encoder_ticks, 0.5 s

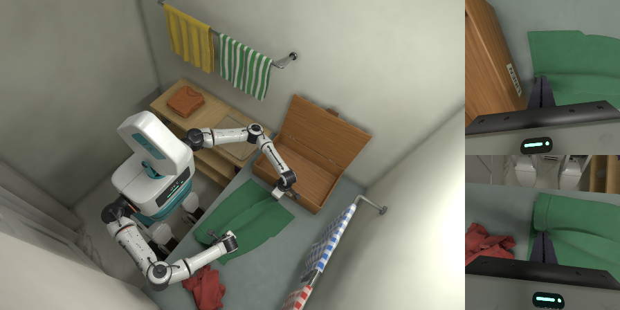R joints 96 14 -108 84 -65 80 -111, 396 -26 878, -32 3 -95, 8 100 0, 2. L joints 77 54 -73 84 82 -97 24, 507 358 909, -3 0 -100, -8 -100 0, 2. Torso joints 356. Base. Camera 608 -275 2303, -28 43 -86, 80 60 5
3136,2203,816,3008,1313,2954,790,2,2922,2664,1221,3002,2986,939,2318,2,356,0,0,2048

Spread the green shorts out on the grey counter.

3073,2149,821,2812,1347,3025,660,1,2909,2560,1198,2826,2953,985,2247,0,355,0,0,2048
